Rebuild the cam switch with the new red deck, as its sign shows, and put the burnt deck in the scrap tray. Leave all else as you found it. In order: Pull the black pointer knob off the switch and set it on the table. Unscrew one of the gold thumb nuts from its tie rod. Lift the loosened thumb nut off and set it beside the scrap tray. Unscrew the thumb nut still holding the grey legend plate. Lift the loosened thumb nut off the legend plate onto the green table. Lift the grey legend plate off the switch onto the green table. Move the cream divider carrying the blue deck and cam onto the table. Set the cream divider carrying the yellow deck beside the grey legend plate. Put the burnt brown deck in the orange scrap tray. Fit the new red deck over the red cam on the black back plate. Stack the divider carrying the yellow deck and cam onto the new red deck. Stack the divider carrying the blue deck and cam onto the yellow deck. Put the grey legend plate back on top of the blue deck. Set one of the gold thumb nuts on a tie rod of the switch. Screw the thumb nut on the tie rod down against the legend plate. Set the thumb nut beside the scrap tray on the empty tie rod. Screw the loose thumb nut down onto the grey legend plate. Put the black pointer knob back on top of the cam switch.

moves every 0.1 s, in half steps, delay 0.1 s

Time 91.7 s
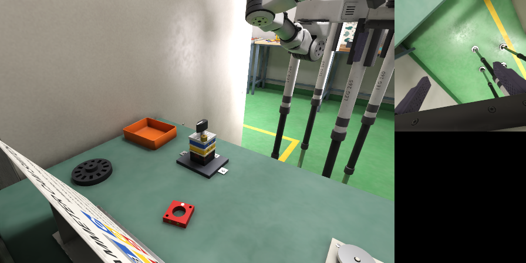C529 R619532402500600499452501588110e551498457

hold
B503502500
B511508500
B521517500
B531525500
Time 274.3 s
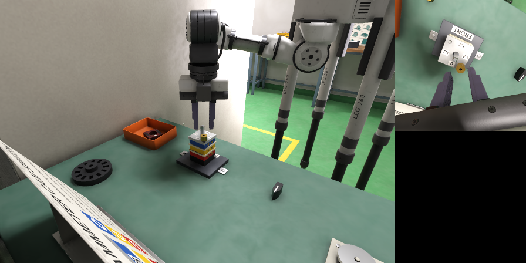C529 R505566382500600500598500522027e507520472

R500500500500378500500e497516495
R500502500500378500500
R500500500500378500500e500500500
R500500500500378500500e503480503
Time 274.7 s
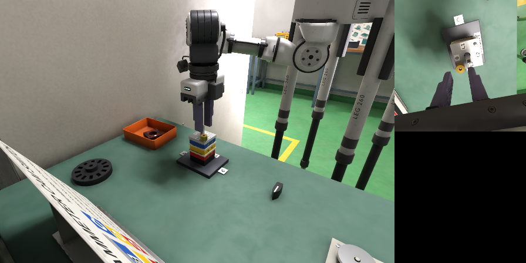C529 R505566382500600500544500590027e507523471

R500500500500378500500
R500500500500378500500
R500504500500378498500
R500508500500378498500
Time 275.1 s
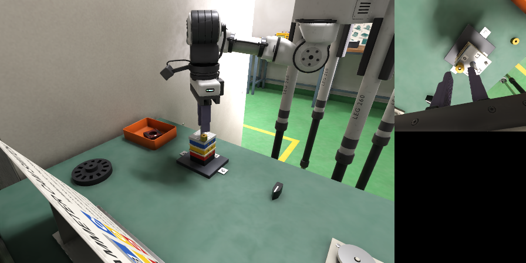C529 R505566382500600500457500590027e507523471

R500520500500394500500
R500540500498422500500
R500542500500454500473
R500522500
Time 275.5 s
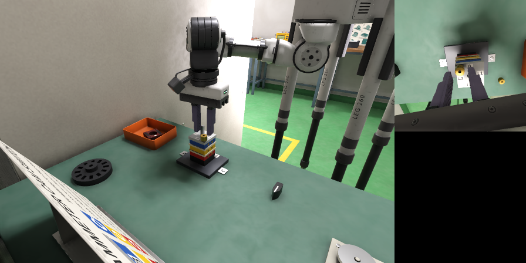C529 R505571382500600500412500547027e507528471

R502504499500496500500
hold
R500500500
hold
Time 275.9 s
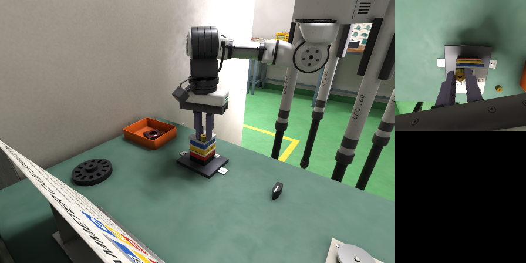C529 R505574382500600500408500539017e506529471

R500500500500528500500
R500500500500574500500
R500500500500608500500
R500500500500620500500
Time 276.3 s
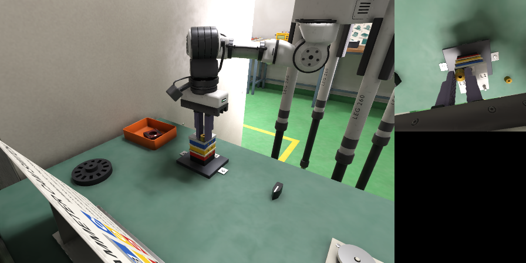C529 R505574382500600500435500576017e507528472

R500500500502622500500
R500502500502624500500
R500502500502624500500
R500502502502622500500e501488502
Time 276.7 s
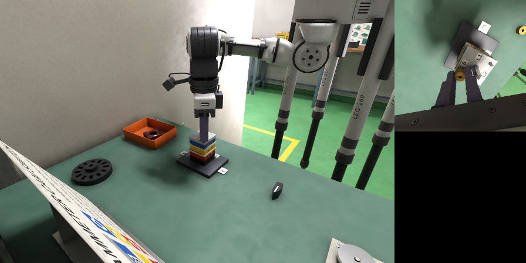C529 R505574382500600500520500598017e507524472

R500502502502622500500
R500500502502622500500
R500500500502622500500
R500500500502622500500
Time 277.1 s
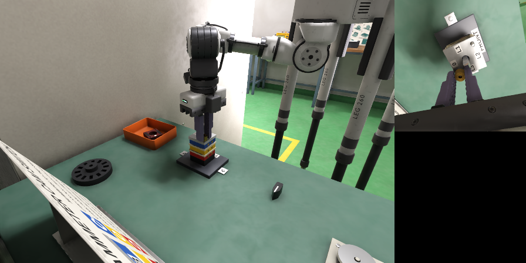C529 R505574381500600499589500546017e507521473

R500500502502622500500e502486500
R500500502502622500500
R500500502502622500500
R500500500502624500500
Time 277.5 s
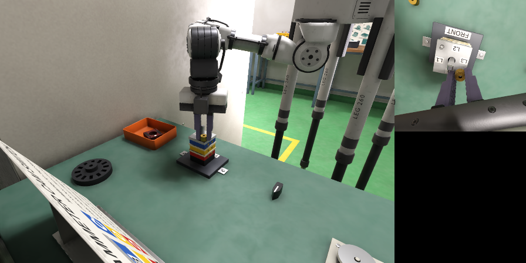C529 R505574381500600500591500460017e508517473

R500500500502624500500
R500500502500622500500
R500500502500622500500
R500500502502622500500
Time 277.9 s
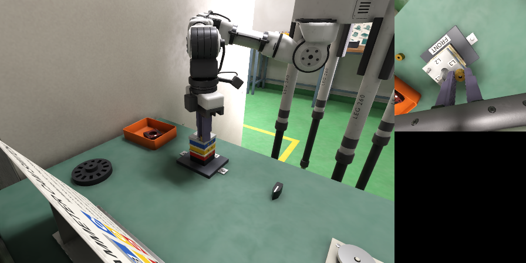C529 R505574381500600499536499407017e509513473

R500500500502622500500
R500500500502622500500
R500500500502622500500e507474496
R500500502502622500500
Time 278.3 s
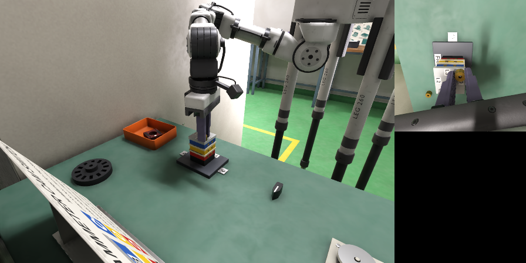C529 R505574382500600499449499414017e511507472

R500500500502596500500
R500500500502548500500
hold
hold
